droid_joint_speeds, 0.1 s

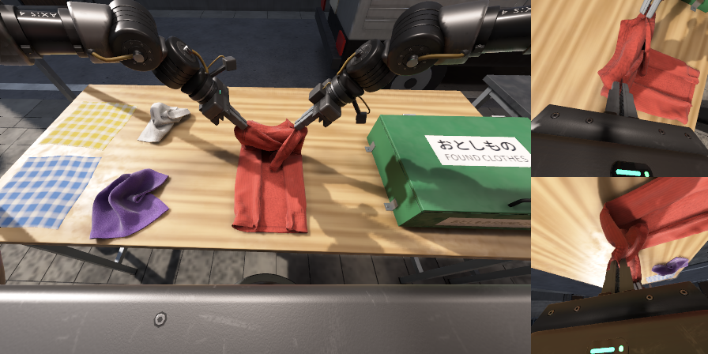R joints 115 33 -120 106 -32 17 -87, 555 -97 942, 12 57 -81, -98 20 0, 3. L joints 109 30 -111 102 -38 18 -91, 559 66 941, 8 -58 -81, -99 -13 0, 3. Torso joints 634. Base. Head 0 56. Camera 121 0 1318, 56 0 -83, 0 -100 0

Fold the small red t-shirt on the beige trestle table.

[0.09, 0.09, 0.02, 0.42, -0.08, -0.06, -0.12, 1.00, 0.08, 0.09, 0.04, 0.45, -0.07, -0.07, -0.05, 1.00, 0.000, 0.000, 0.000, 0.00, 0.00, 0.00]
